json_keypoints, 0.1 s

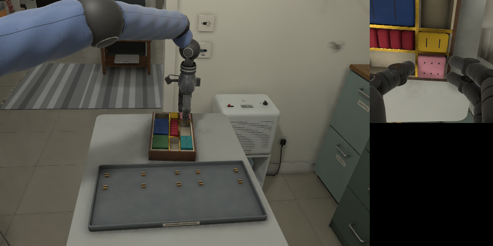R 938 187 64, -1 0 -100, 27 96 0, 54, tips 0 -39 176, 15 38 178, -15 38 178. Base. Camera 574 -820 677, 29 80 -53, 95 -31 6
{"arm": {"points": [938.5, 186.1, 184.1, 927.5, 150.7, 64.0, 947.6, 222.3, 64.2], "thumb": [0.0, -39.0, 176.4], "index": [15.2, 37.8, 178.1], "middle": [-15.2, 37.9, 177.9]}, "base": [0.0, 0.0, 0.000]}

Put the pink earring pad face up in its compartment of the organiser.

{"arm": {"points": [937.9, 186.3, 196.7, 926.9, 150.9, 76.6, 947.0, 222.7, 76.8], "thumb": [0.0, -38.6, 176.4], "index": [15.2, 38.2, 178.1], "middle": [-15.2, 37.4, 177.9]}}
